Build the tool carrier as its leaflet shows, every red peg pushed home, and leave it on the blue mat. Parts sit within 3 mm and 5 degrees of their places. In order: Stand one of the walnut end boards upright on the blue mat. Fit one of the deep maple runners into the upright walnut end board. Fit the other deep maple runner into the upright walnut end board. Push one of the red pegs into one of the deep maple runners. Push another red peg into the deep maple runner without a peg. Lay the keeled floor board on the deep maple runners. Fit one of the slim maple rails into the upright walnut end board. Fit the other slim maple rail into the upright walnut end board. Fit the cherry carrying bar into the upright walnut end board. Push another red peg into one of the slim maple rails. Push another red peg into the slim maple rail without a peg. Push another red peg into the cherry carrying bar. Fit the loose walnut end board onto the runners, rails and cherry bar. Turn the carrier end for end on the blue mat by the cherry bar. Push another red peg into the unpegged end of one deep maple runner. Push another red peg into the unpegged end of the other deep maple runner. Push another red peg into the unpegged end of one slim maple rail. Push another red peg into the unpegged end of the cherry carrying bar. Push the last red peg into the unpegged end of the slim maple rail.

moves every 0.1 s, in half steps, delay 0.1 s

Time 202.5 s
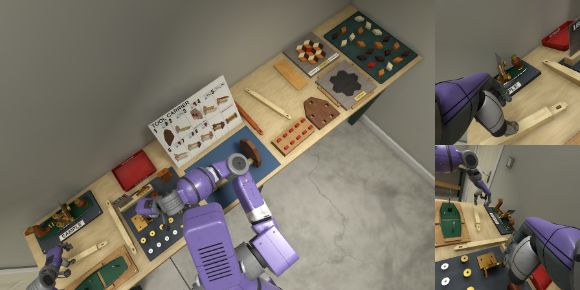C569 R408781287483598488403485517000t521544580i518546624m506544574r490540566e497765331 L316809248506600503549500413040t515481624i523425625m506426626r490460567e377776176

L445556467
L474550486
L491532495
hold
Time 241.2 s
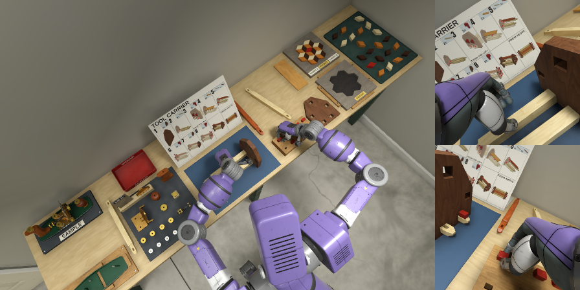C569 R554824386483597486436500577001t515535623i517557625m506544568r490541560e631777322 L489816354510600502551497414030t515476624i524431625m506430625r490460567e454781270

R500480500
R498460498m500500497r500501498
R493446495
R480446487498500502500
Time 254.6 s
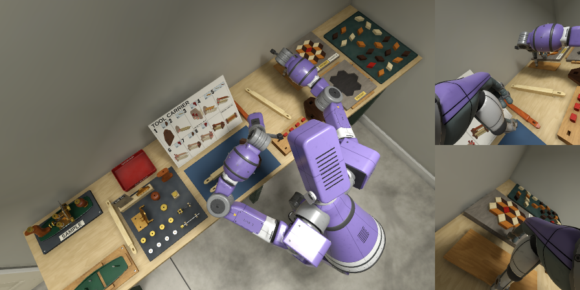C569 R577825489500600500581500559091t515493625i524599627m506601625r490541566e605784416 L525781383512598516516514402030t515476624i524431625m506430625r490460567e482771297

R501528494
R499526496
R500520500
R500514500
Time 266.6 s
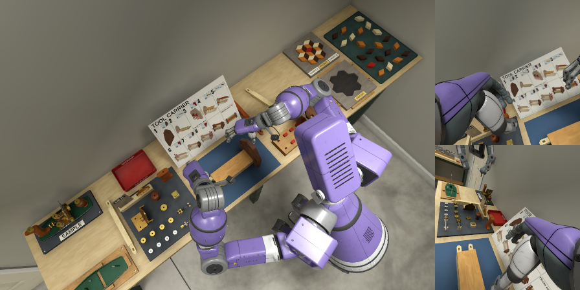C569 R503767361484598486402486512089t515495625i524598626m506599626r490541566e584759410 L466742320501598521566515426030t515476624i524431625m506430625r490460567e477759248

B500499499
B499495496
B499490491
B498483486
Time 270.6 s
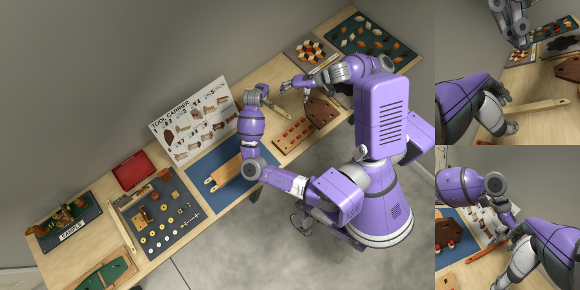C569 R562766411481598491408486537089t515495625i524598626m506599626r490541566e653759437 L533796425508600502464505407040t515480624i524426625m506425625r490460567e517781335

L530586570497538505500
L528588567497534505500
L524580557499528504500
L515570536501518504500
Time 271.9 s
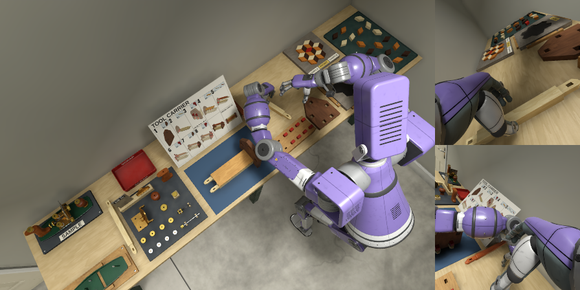C569 R562766411481598491408486537089t515495625i524598626m506599626r490541566e653759437 L541825442504600496437500422040t515480624i524426625m506425625r490460567e534784356

L504530499
L502526500
L500522500
L500514500
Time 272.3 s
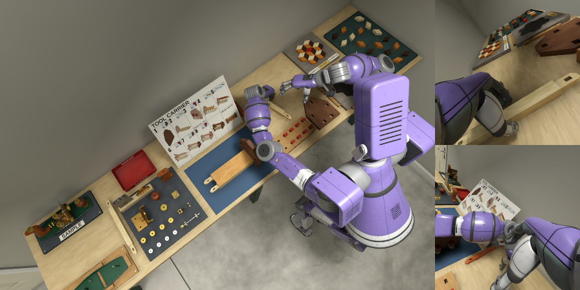C569 R562766411481598491408486537089t515495625i524598626m506599626r490541566e653759437 L542831442504600496436500423040t515480624i524426625m506425625r490460567e535787356

hold
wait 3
Lt501493500i497507500m498507500
Lt501486501i498506501m497508501
Lt503478497i499513497m498513496
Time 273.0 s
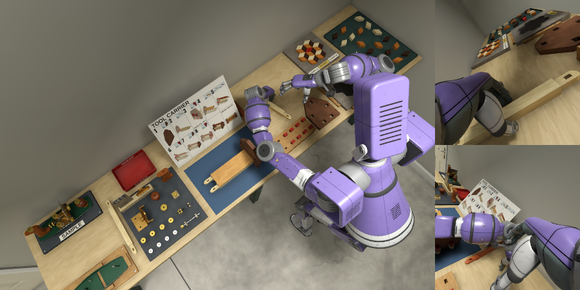C569 R562766411481598491408486537089t515495625i524598626m506599626r490541566e653759437 L542832442504600496436500423039t515480624i524426625m506426625r490460567e535788356

Lt503476495i500514497m500513495
L500500500t504471490i499513496m501513495
Lt502471489i499513495m501513494
Lt501471488i499513495
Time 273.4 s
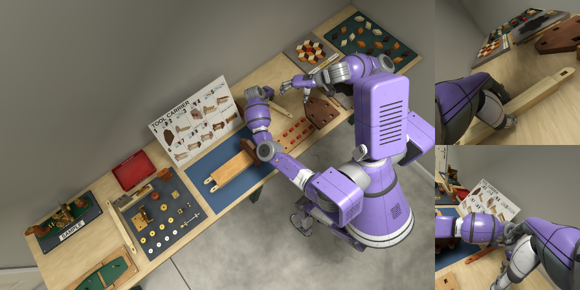C569 R562766411481598491408486537089t515495625i524598626m506599626r490541566e653759437 L542832442504600496436500423018t518468625i523434625m504435624r490460567e535788356

Lm501513494
Li499514496
hold
hold
Ri499501500m500499500
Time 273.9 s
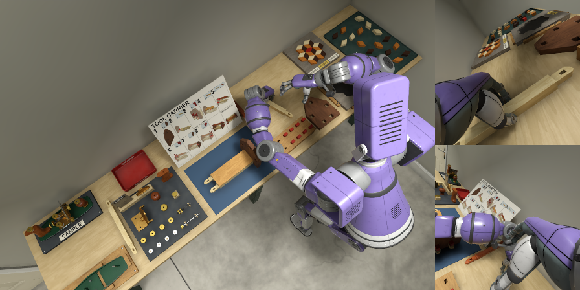C569 R562766411481598491408486537089t515495625i524598626m506599626r490541566e653759437 L542832442504600496436500423018t518467625i523433625m505435624r490460567e535788356

Rt500498500i497503500m500486498
Rt500496499i494505499m499459483
Rt500495499i493505499m499452464
Rt500495499i494504499m501464455
Ri497502499m501485468
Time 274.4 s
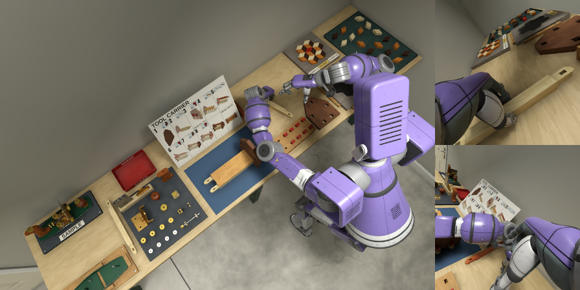C569 R562766411481598491408486537075t515491624i518604625m505558607r490541566e653759437 L542832442504600496436500423018t518467625i523434625m505435624r490460567e535788356

hold
Rm500500495
Rm500500498
Rt500507502i500496502 L500492500
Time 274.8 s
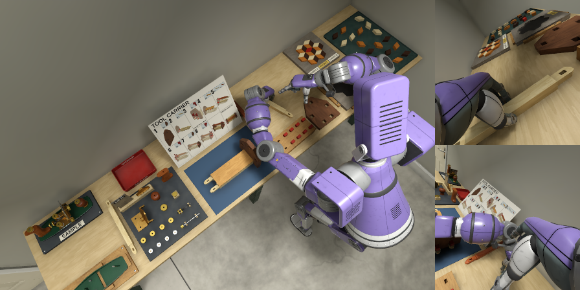C569 R562766411481598491408486537072t515488623i515606624m506544575r490541566e653759437 L542832442504600496436500423018t518467625i523434625m505435624r490460567e535788356

Ri500495502 L500470498
Rt500506501 L497446490e478480489
Rt500502501i500498501 L490428469e459480469
Rt500511502i500489502m500500498r500500499 L482422444
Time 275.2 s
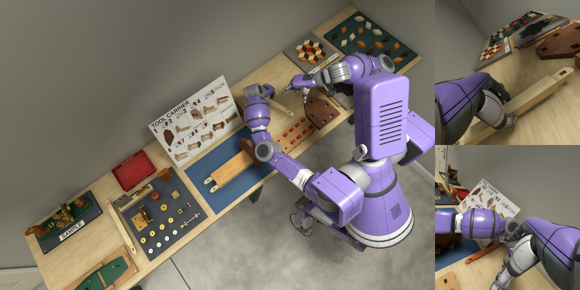C569 R562766411481598491408486537063t515494624i515601625m506543574r490541566e653759437 L541824441504600497436500423018t518467625i523434625m505435624r490460567e533786355

Rt500501500i500498500m501500500r500500501 L477418422
Rt500507501i500493501m500500499r500500499 L474418413
Rt500518502i500484501m500500497r500500497 L471420409
Rt501532501i501471500r500500497 L469422407
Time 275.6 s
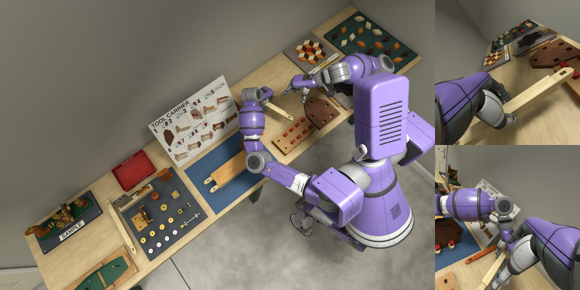C569 R562766411481598491408486537049t515502627i515588628m506543573r490541565e653759437 L537808425504600497436500423018t518467625i523434625m505435624r490460567e522784343

Rt501526499i501478498m500500497r500500497 L466426404500494500500
R495506495498502500500t500494497i499511497m500500503r500499503 L460434401500484498500
R486518484494506503500t499481497i498524498m500500504 L449442398498474498500
R471534468487512506500t499476498i499523498 L441454395498464498500
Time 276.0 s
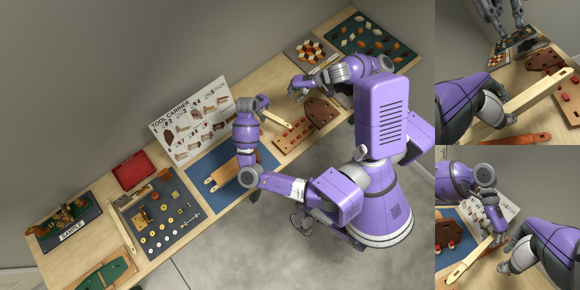C569 R561767410481598490409486538021t516521626i516571628m506543572r490540564e652759437 L529793405504600498442500418018t518467625i523434625m505435624r490460567e513781327

R457550454481518509500t500481499i500521498 L435464394498456498500e473480381
R447560443477522509500t500486499i500515499 L435472396500452498500
R440568436473524510500 L433474394500450500500
R438572432471524512500 L435478394498450500500
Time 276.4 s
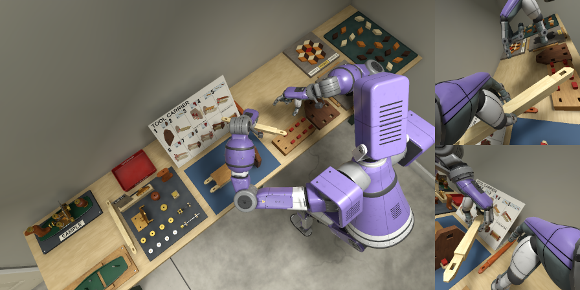C569 R552778400473594480416487552058t515497624i515597626m506544574r490540566e645766435 L516786384505600499471501404018t518467625i523434625m505435624r490460567e508778303

R438574432471526512500 L434480392498448498500
R438574432471526512500e440568464 L436484392500446498500
R438572432471526512500e444568457 L440488391500448500500
R440572434474524514500e449570451 L440492389498448500500
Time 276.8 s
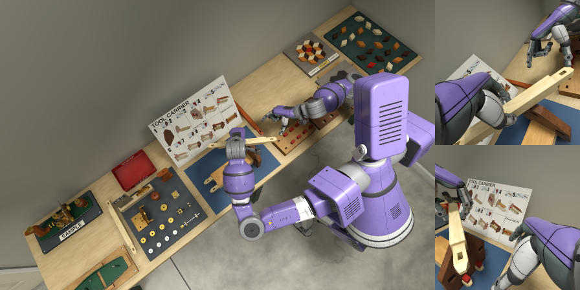C569 R538793386461586467427493568061t515495624i515599625m506544574r490540566e632779429 L503783362506600501508500400018t518467625i523434625m505435624r490460567e511770276

R443568437477522511500e454566446 L440494389498448500500e584366377
R450562446481518509500e460556449 L437508398498448500500e584380405
R462550463 L432534421500452500500e559428447
R475536477496504503500 L432564459500462500500e520476485
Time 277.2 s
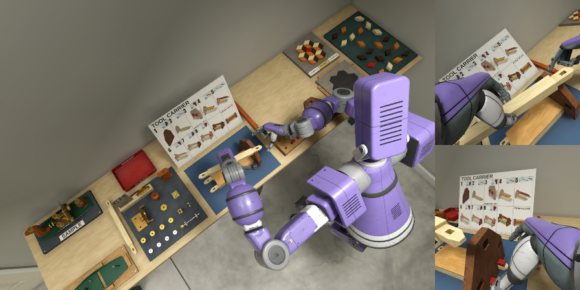C569 R527804374451578461437499578061t515495624i515599625m506544574r490540566e622792419 L492782342505600502540499408018t518467625i523434625m505435624r490460567e526746251

R487518492 L438584507500478500500e478524517
R496506499 L449596540
L457598555
L467590549498500502500
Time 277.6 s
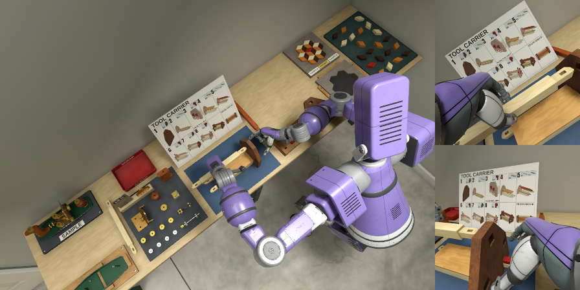C569 R524809371449577461439500579061t515495624i515599625m506544574r490540566e620795416 L478801342506600503556499417018t518467625i523434625m505435624r490460567e524748253

L480572533
L490550518
L497526508
hold
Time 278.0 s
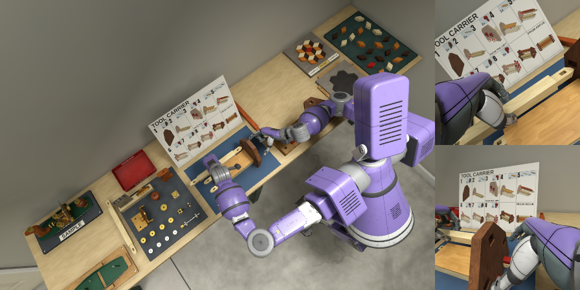C569 R524809371449577461439500579061t515495624i515599625m506544574r490540566e620795416 L474814348505600502556499417018t518467625i523434625m505435624r490460567e518759259

hold
L500498500
hold
hold
L500498500
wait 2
L500498498
hold
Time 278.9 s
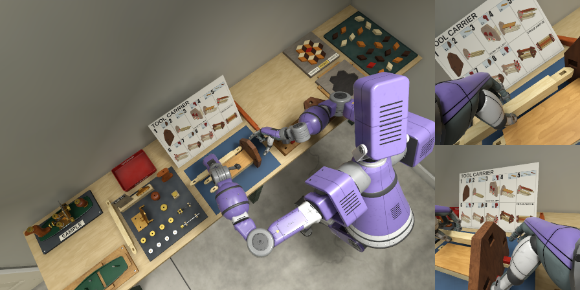C569 R524809371449577461439500579061t515495624i515599625m506544574r490540566e620795416 L474815348505600502556499417018t518467625i523434625m505435624r490460567e518760260

hold
R492500497
R481502495500502500500 L500500502
R477506493 L501500508500498498500
